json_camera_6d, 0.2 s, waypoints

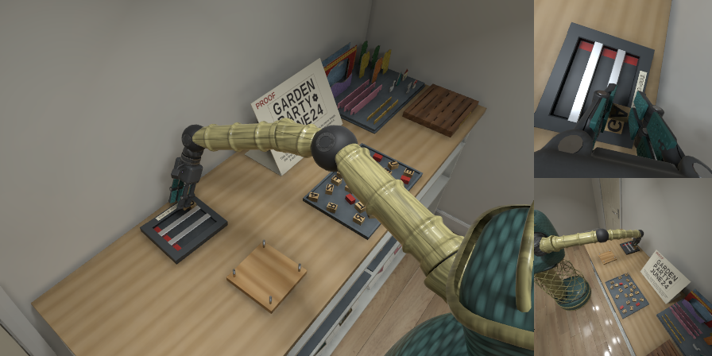R -291 74 1438, -30 86 42, -72 -49 48, 31. Base. Camera 1149, 1 -71 -71
{"arm": {"position": [-0.291, 0.074, 1.438], "rotation": [-0.622, 0.162, -0.766, -0.725, -0.489, 0.485], "gripper": 0.031}, "base": [0.000, 0.000, 0.000]}

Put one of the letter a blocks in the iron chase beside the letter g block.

{"arm": {"position": [-0.292, 0.078, 1.441], "rotation": [-0.622, 0.162, -0.766, -0.725, -0.489, 0.485], "gripper": 0.023}, "base": [0.000, 0.000, 0.000]}
